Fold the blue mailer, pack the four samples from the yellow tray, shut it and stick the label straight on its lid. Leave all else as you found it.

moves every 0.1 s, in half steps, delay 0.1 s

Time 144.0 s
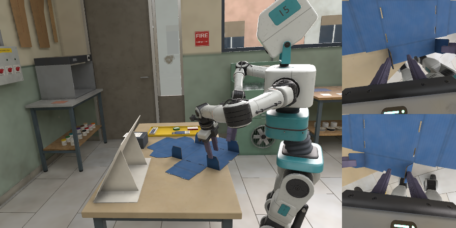C516 R578640578479594473558534574050e617545662 L550640542521594527558466574051e555562452

R470518464 L528520536
R474526467 L526528533
R476532469 L524532531
R479538475 L521538525
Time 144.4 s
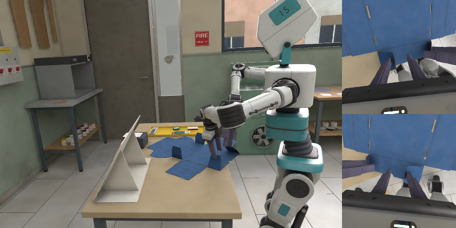C516 R572644571479594473558534574050e609548654 L555645549521594527558466574051e551564458

R482542480 L516542520
R488540486 L510540513e489508521
R493532491 L505530509e492504517
L501516504e497504506
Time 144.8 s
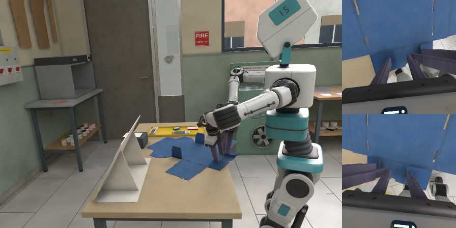C516 R569653567479594473558534574050e605555649 L559653553521594527558466574050e548568463

R498504498 L500502502e500502502
R503486504 L497484496e505498491
R510462513 L490460487e511486477
R524444531 L476442469
